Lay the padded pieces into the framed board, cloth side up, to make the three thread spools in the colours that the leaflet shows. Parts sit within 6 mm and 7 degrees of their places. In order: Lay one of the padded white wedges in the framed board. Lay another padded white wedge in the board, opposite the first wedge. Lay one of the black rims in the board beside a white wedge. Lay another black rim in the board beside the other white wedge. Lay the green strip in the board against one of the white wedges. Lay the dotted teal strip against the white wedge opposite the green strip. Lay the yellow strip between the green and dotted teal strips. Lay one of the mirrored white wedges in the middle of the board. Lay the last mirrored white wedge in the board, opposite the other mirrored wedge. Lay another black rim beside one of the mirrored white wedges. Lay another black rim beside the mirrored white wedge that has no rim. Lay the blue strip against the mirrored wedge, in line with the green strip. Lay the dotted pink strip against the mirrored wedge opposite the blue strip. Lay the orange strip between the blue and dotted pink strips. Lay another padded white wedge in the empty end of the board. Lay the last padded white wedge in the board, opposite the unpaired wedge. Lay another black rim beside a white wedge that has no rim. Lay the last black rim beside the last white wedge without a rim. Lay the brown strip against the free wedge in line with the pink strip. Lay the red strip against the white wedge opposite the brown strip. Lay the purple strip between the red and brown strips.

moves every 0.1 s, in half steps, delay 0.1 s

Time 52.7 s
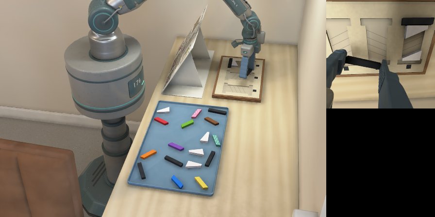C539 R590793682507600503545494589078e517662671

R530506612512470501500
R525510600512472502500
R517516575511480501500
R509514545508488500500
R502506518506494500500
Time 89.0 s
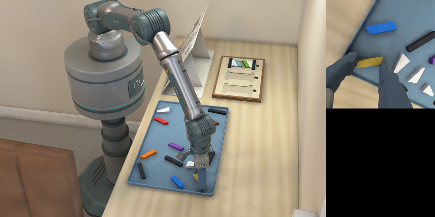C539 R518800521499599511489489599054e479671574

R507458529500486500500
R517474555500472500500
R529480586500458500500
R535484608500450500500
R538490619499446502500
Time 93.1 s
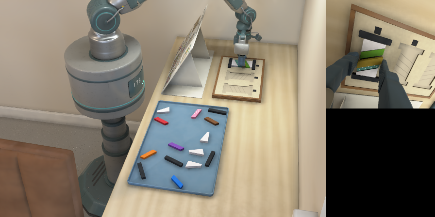C539 R580798695498599490478490403054e516666683

R498508498
R496510499
R498506500
R498504500
R498504498
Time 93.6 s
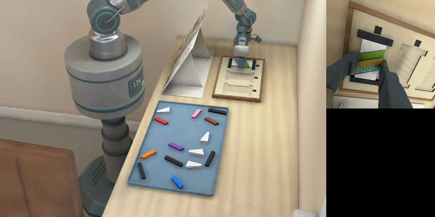C539 R580801695498599490478490403054e517668683

hold
hold
R498500498500500500507
hold
hold
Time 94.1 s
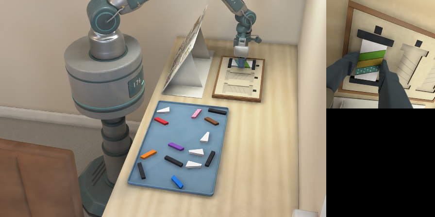C539 R580801695498599490478490403060e517668683

R498498498
R497482497
R496458493
R495448485500508500500
R494460473500520500500
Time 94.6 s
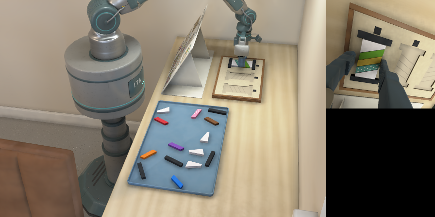C539 R580796694498599490477490403061e515663681

R489478449498538500500
R485488421498558501500
R481490402500572500500
R478492393500576500500
R473494390500576500500
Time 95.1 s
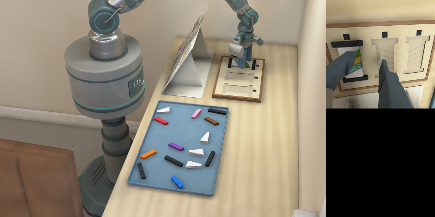C539 R577792675494599492435490425061e515657668

R470496391500576500500
R467496393499576502500
R465498395499576502500
R463498395499574502500
R458498395500574500500
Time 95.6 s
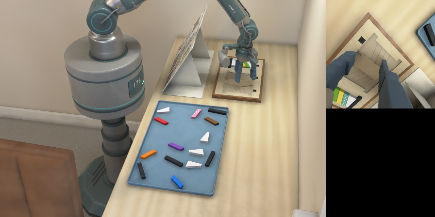C539 R569792647490599499401490487061e514653649

R454498397498576500500
R452496400498576500500
R450496401500574502500
R449498402501574502500
R445498402498574501500
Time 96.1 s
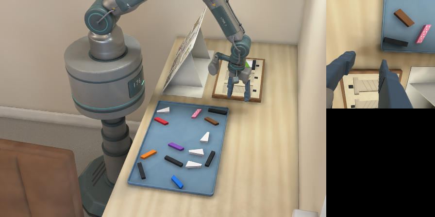C539 R556792619491599507417489555061e508649629

R442498405498574501500
R440498407500576500500
R436502408500576500500
R436506412497574501500
R436510418497574501500
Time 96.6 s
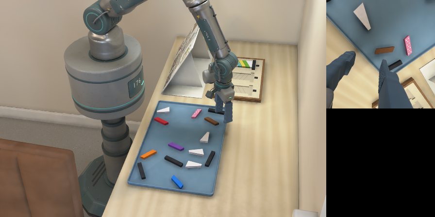C539 R540792593497599511474488596061e497646611

R446512432500564500500
R461516454500546500500
R479514477498528502500
R491506493
hold
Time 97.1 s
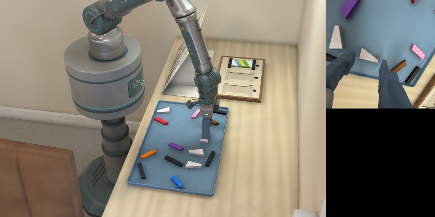C539 R530796580502599511518488598061e492648602

hold
hold
R501514504
R501530504500500498500
R501530504
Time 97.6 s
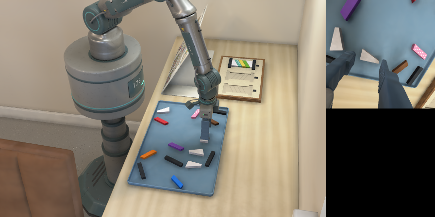C539 R530799580502599511518489598061e494650601

R498518502
R498512502
R498510502
hold
hold
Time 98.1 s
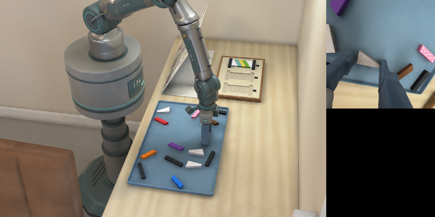C539 R530804580502599511518489598061e495653600

hold
R498498502500500500489
hold
hold
hold
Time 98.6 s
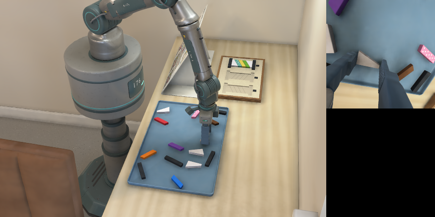C539 R530804580502599511518489598054e495653600

R498492502
R498470502
R501448504
R507452517
R517468536
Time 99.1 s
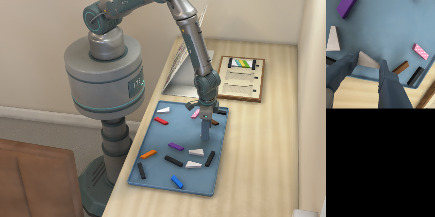C539 R530796581503599511518489598054e493647603

R534480565
R549484591
R558490607
R561494611500502500500
R561496613
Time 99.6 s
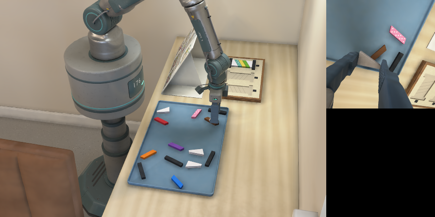C539 R544793605502599510519490598054e501645619

R562498612
R560498611
R560498611
R562498610502502498500
R560498611
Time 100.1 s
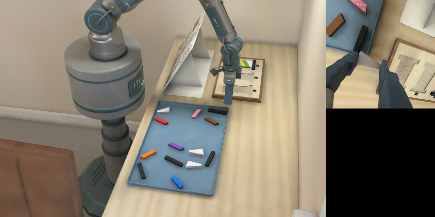C539 R561793634502599510520490598054e509647639

R561498610
R561498610
R561500610502502500500
R561502608
R559506604
